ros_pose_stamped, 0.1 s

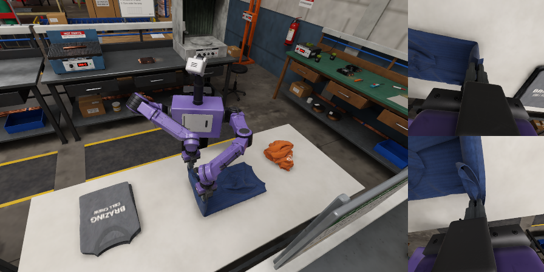R 405 -38 1008, -1 0 -100, 38 -92 0, 5. L 611 36 1013, 0 0 -100, 38 -93 -1, 8. Base. Camera 1129 -51 1909, -74 8 -67, 4 100 7
right_pose: {position: {x: 0.4048, y: -0.0376, z: 1.0079}, orientation: {x: -0.981, y: -0.195, z: 0.002, w: 0.001}}
right_gripper: {position: 0.0049}
left_pose: {position: {x: 0.6114, y: 0.0363, z: 1.0132}, orientation: {x: -0.982, y: -0.191, z: 0.001, w: 0.002}}
left_gripper: {position: 0.0078}
base: {forward: 0.0000, left: 0.0000, turn_left: 0.000}

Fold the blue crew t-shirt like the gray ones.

right_pose: {position: {x: 0.4047, y: -0.0375, z: 1.0080}, orientation: {x: -0.981, y: -0.196, z: 0.003, w: 0.001}}
right_gripper: {position: 0.0000}
left_pose: {position: {x: 0.6115, y: 0.0365, z: 1.0133}, orientation: {x: -0.982, y: -0.191, z: 0.001, w: 0.002}}
left_gripper: {position: 0.0069}
